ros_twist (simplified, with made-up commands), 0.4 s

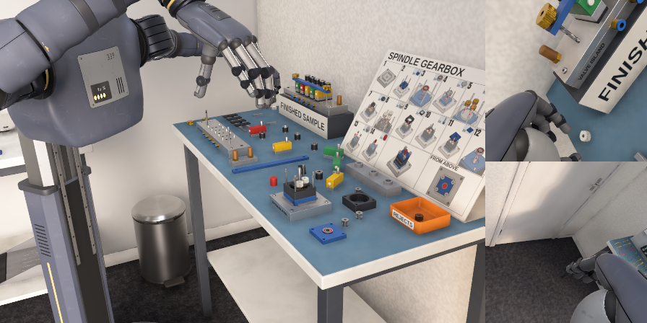R 560 -182 383, 0 0 -100, 100 0 0, 96, tips 15 -12 123, 21 106 124, 4 106 125, -13 107 122, -28 104 102. L 71 887 66, -17 19 -97, -76 -65 1, 15, tips 15 -26 124, 15 -69 126, 7 -43 74, -10 -40 66, -21 -39 60. Base. Camera 939 -806 575, -47 80 -38, 87 49 -5

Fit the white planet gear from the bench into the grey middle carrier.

right_twist: {linear: {x: 0.000, y: 0.000, z: 0.000}, angular: {x: 0.00, y: 0.00, z: 0.00}}
right_gripper: {position: 0.096}
right_thumb: {thumb_x: 0.000, thumb_y: 0.000, thumb_z: 0.000}
right_index: {index_x: 0.000, index_y: 0.000, index_z: 0.000}
right_middle: {middle_x: 0.000, middle_y: 0.000, middle_z: 0.000}
right_ring: {ring_x: 0.000, ring_y: 0.000, ring_z: 0.000}
right_little: {little_x: 0.000, little_y: 0.000, little_z: 0.000}
left_twist: {linear: {x: 0.022, y: 0.039, z: -0.018}, angular: {x: 0.00, y: 0.00, z: 0.00}}
left_gripper: {position: 0.015}
left_thumb: {thumb_x: 0.000, thumb_y: 0.000, thumb_z: 0.000}
left_index: {index_x: 0.000, index_y: 0.000, index_z: 0.000}
left_middle: {middle_x: 0.000, middle_y: 0.000, middle_z: 0.000}
left_ring: {ring_x: 0.000, ring_y: 0.000, ring_z: 0.000}
left_little: {little_x: 0.000, little_y: 0.000, little_z: 0.000}
cmd_vel: {linear: {x: 0.000, y: 0.000}, angular: {z: 0.000}}
